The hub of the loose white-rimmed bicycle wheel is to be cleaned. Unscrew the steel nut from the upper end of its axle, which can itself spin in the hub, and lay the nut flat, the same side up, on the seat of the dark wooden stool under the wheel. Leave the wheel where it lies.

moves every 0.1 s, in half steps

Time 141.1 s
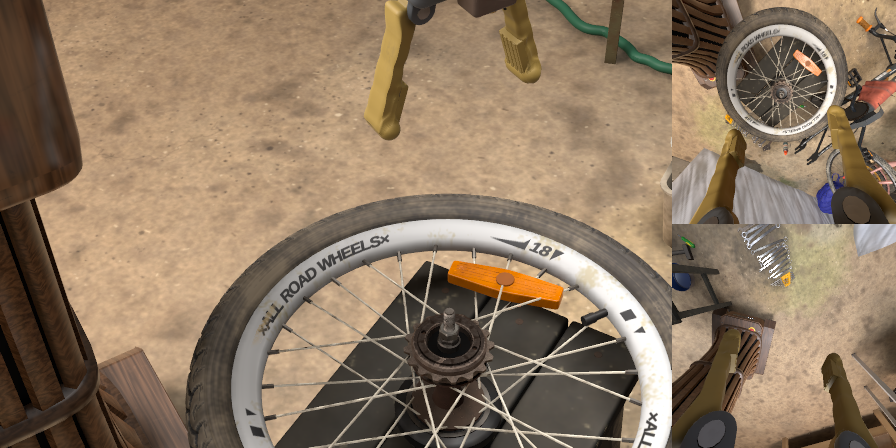C544 R397629290500600500413500451100e369518340 L513621403500600500587500549100e467504417

R498498504 L498500502500500500483
L500510502500510500500
L498530498500524500466
L499548496500536500500
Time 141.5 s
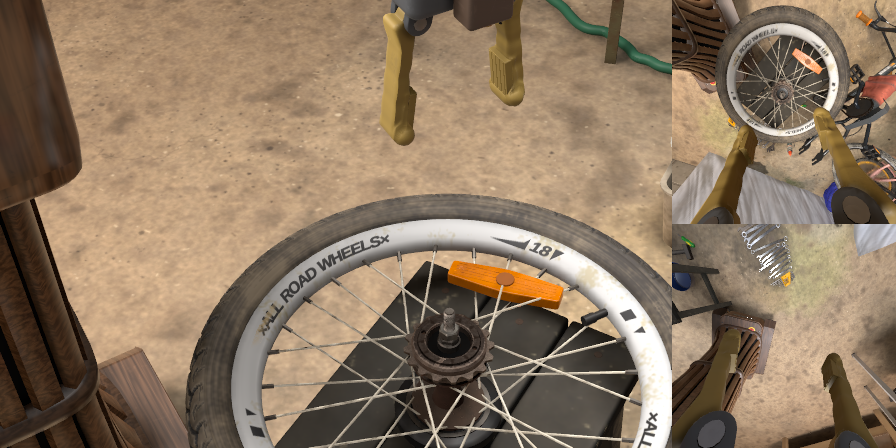C544 R397628290500600500413500451100e369518340 L513624403499600500591500542066e469505417

L499556496500540500478
L499556496500542500500
L499556496498544498476
L499556494498544498500
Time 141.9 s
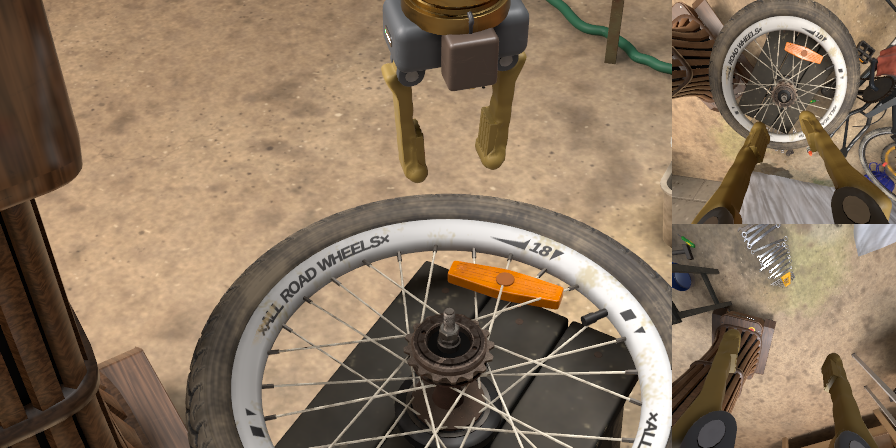C544 R397628290500600500413500451100e369518340 L513634401500600500599500517033e479509417

L499556494498544500500
L499554494500542500500
L499552496500542500500
L496548498500542500500
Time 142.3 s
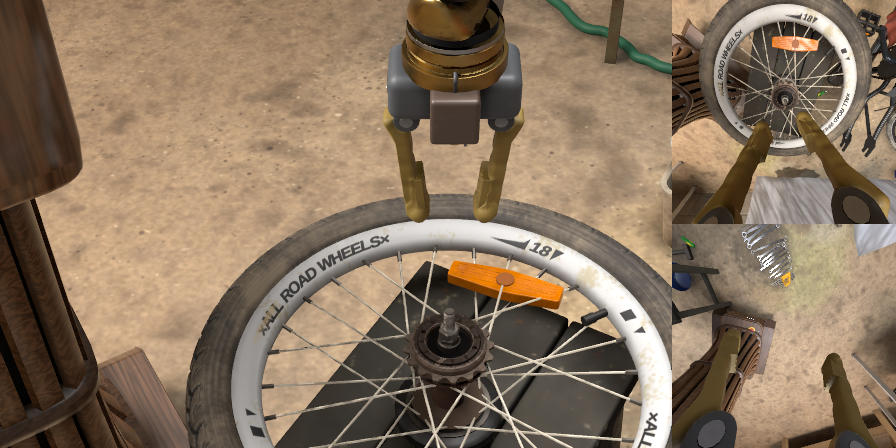C544 R397628290500600500413500451100e369518340 L513644400500600500600501491032e488515415

L498544498500544500500
L499548496498542498500
L499554494498542498500
L497562492498542500500
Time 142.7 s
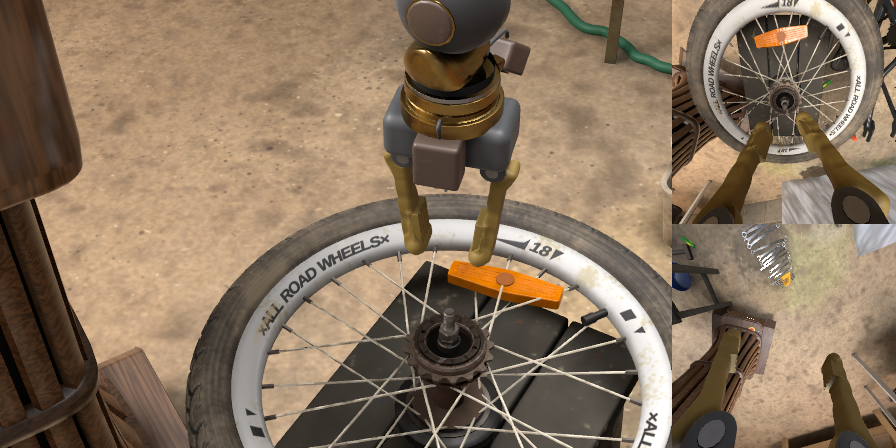C544 R397628290500600500413500451100e369518340 L513653399500600500594500466032e495522413

L497566490500542500500
L497556492500532500500
L499536496500520500500
L500516502
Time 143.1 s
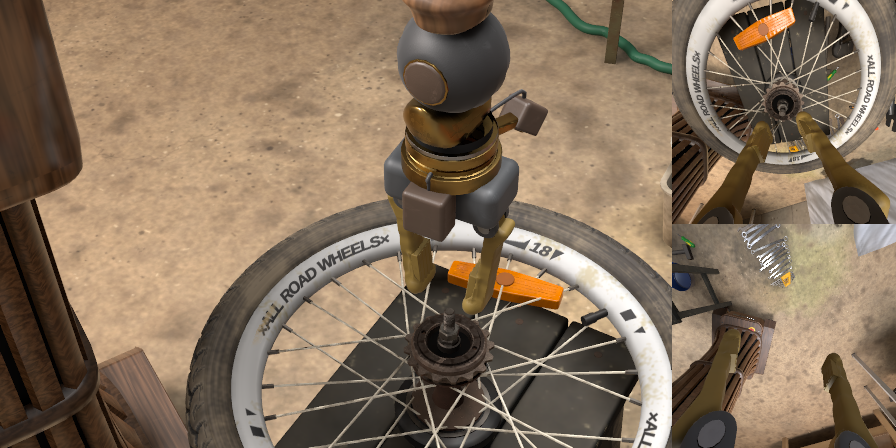C544 R397628290500600500413500451100e369518340 L512662397500600500586501450032e500531408

hold
hold
hold
hold
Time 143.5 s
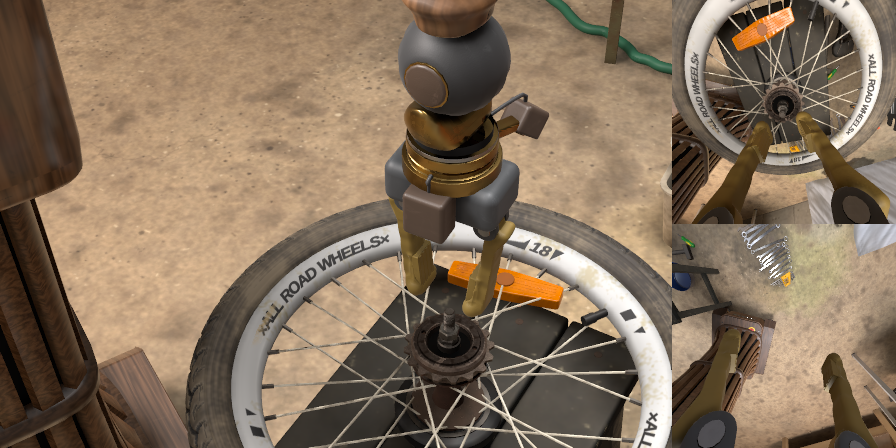C544 R397628290500600500413500451100e369518340 L512662397500600500586500449032e501532408

hold
hold
L498498504
hold
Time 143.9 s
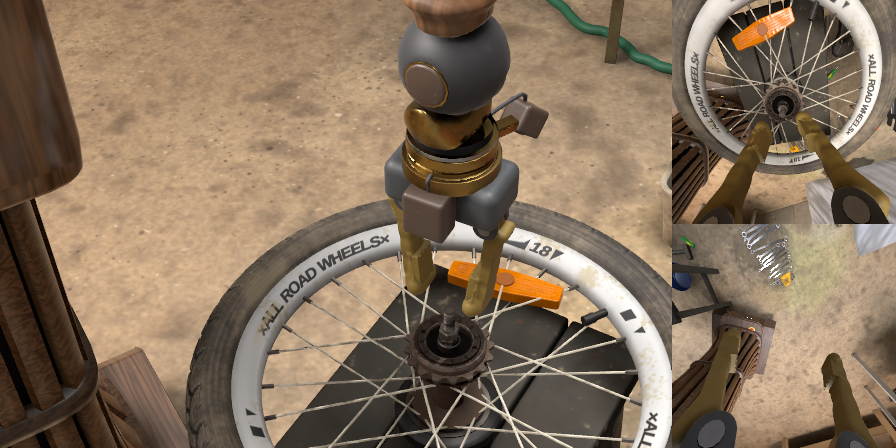C544 R397628290500600500413500451100e369518340 L512662397500600500586500450032e501532408

hold
L500498504
hold
hold
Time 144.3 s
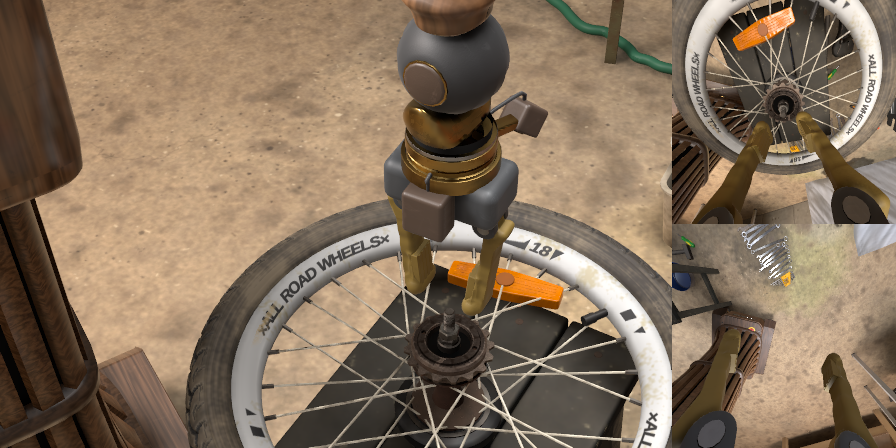C544 R397628290500600500413500451100e369518340 L512662397500600500586500450032e501531409

L501522506500484498500
L501544506500468498500
L501558506500462500500
L501554504500466500500
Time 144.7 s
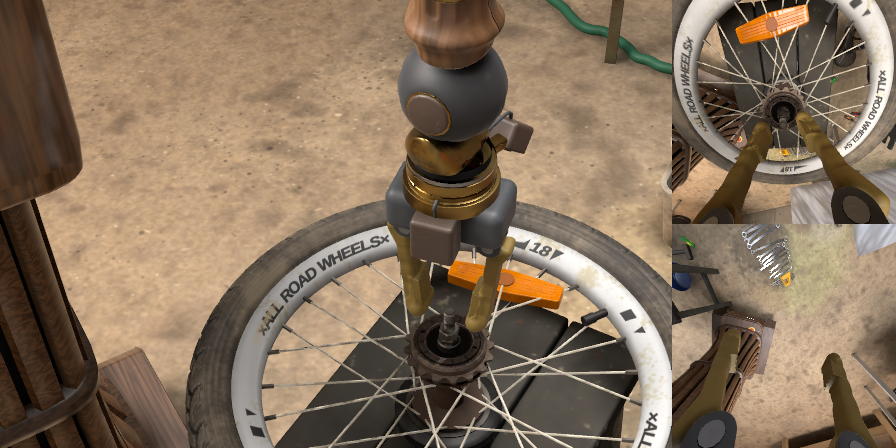C544 R397628290500600500413500451100e369518340 L513668398500600500593500462032e503537406

L500544504500478500500
L500536504
L500522504
L500510504
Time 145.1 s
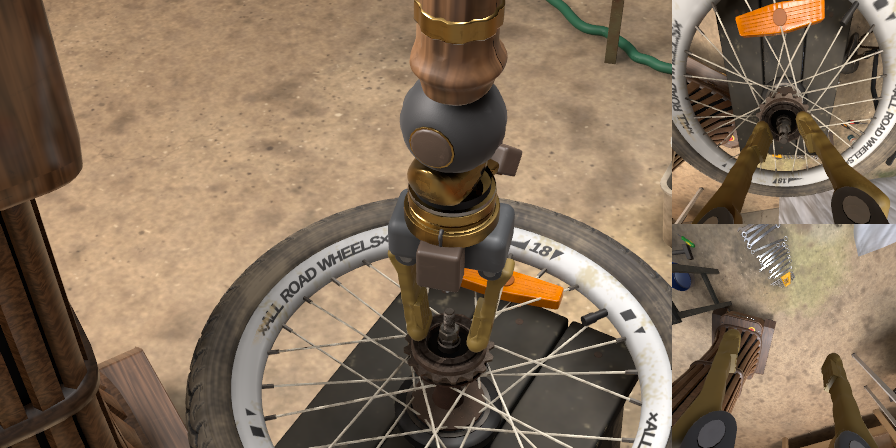C544 R397628290500600500413500451100e369518340 L513675398500600501596500471032e506544405

hold
L498498502498500500468
hold
hold
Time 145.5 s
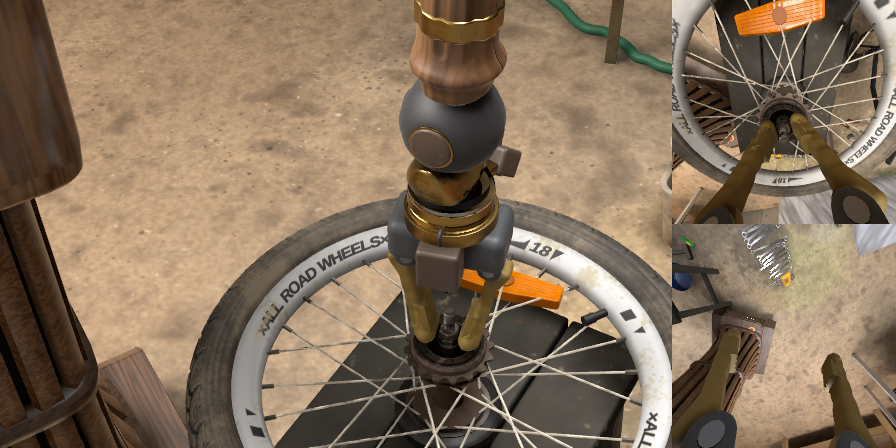C544 R397628290500600500413500451100e369518340 L513675398500600500596500471015e507544405

hold
hold
hold
L500500504
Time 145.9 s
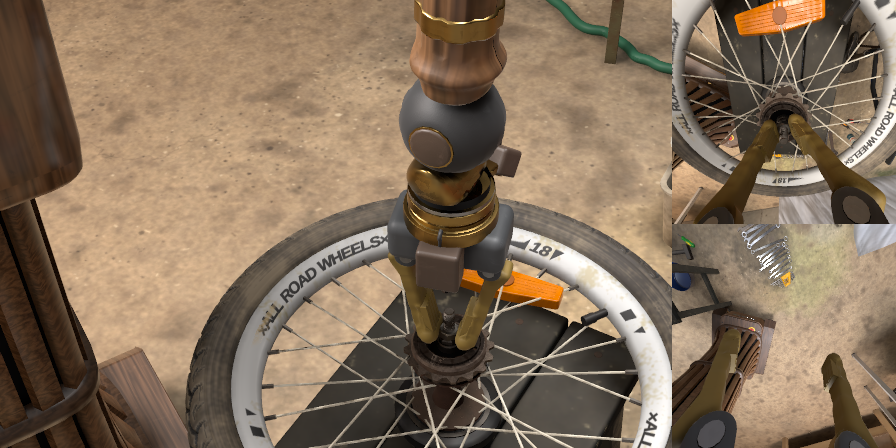C544 R397628290500600500413500451100e369518340 L513675398500600500596500471014e507544405

L500504504
L500508504
L500510504
hold
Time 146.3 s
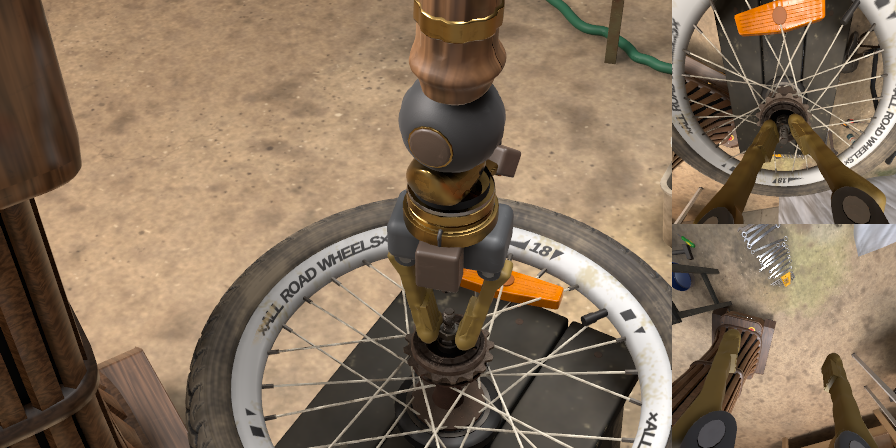C544 R397628290500600500413500451100e369518340 L513675398500600500596500471014e507544405

hold
L500510504500484500500
L500510504500468500500
L499510506500456500500
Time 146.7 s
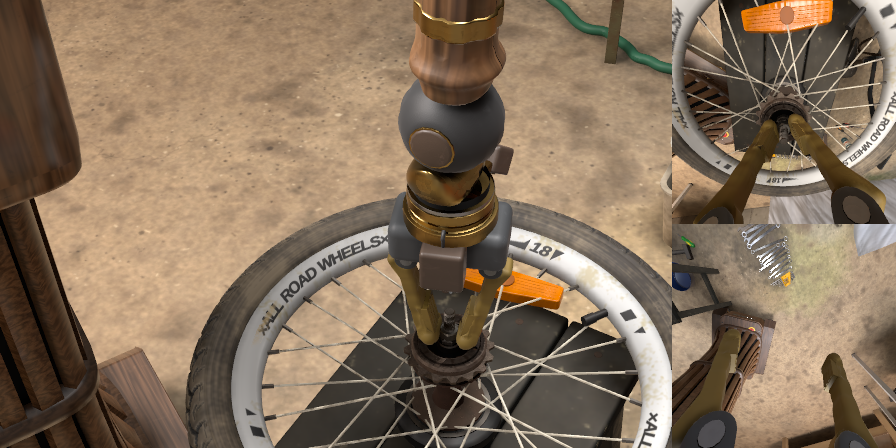C544 R397628290500600500413500451100e369518340 L513675398500600500598500482014e507544405

L499510506500452500500
L499510506500450500500
L500510504502452500500
L500510504502466500500
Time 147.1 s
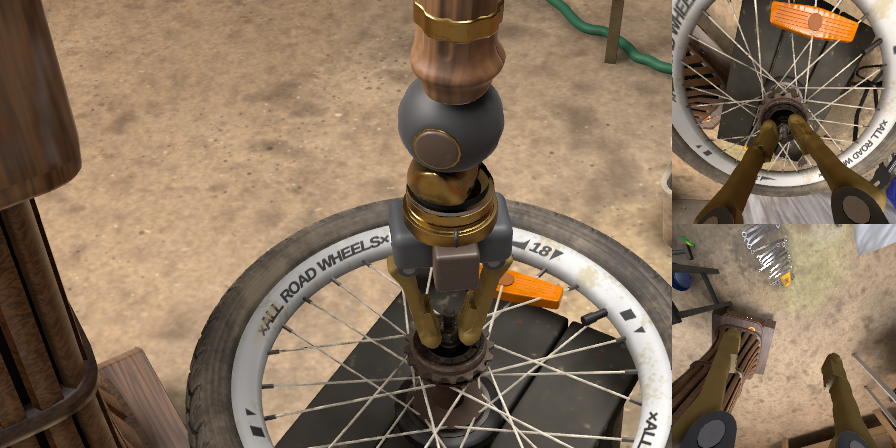C544 R397628290500600500413500451100e369518340 L513675398500600500600500510014e507544406

hold
hold
hold
L500504504500482500500
